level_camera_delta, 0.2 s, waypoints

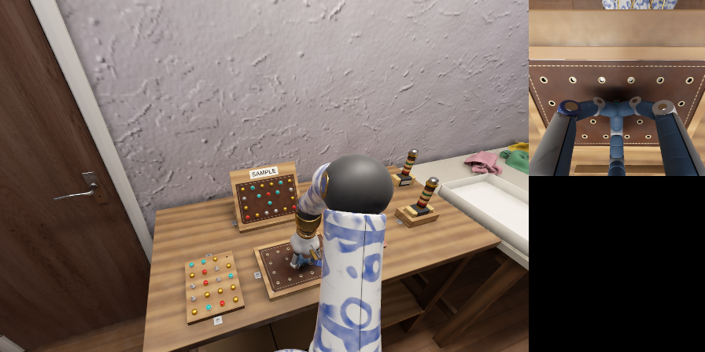R 127 697 488, 1 100 0, -98 1 22, 0, tips 0 -7 133, 7 4 133, -7 4 133. Base. Camera 729, 0 57 82, 100 0 0

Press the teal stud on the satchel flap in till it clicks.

R500515500500500500500t500507497i491494494m509495494 B500500500
